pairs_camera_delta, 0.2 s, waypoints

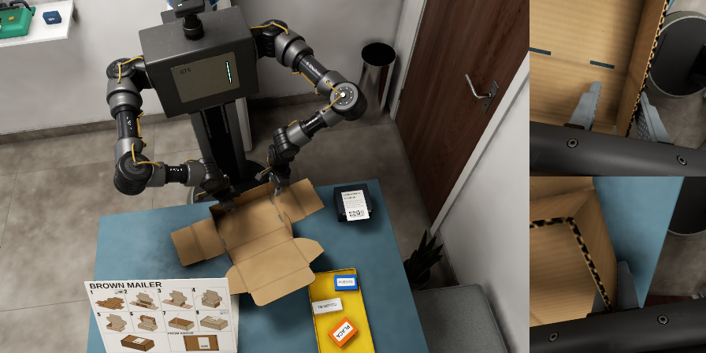R -123 114 1683, 23 47 85, -41 -75 52, 3. L 37 44 1684, -9 59 80, -40 -76 51, 40. Base. Camera 1489, -7 -53 -84

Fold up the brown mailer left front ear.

R: position x=+0 y=+0 z=+1 rotation rx=+0.2 ry=+0.0 rz=+0.1 grip=-3 | L: position x=+35 y=+9 z=-7 rotation rx=+0.3 ry=-0.1 rz=+0.0 grip=-14 | base forward=+0 left=+0 turn_left=+0.0
